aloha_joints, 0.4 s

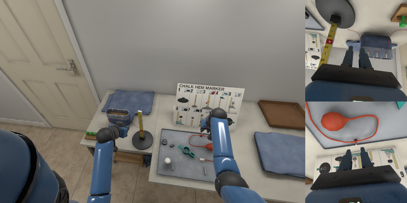R joints -7 33 61 1 -80 -5, 677 -135 895, 24 5 -97, -21 98 0, 28. L joints 21 -8 116 16 -66 -22, 515 321 949, 71 0 -71, 0 100 0, 22. Torso joints 745. Base. Camera 106 24 1671, 66 21 -72, 30 -95 0
[0.362, -0.148, 2.033, 0.276, -1.150, -0.378, 0.23, -0.126, 0.574, 1.072, 0.022, -1.397, -0.086, 0.30, 0.745, 0.000, 0.000, 0.000]

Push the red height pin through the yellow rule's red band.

[0.361, -0.150, 2.030, 0.276, -1.144, -0.374, 0.23, -0.128, 0.579, 1.046, 0.021, -1.380, -0.086, 0.30, 0.745, 0.000, 0.000, 0.000]
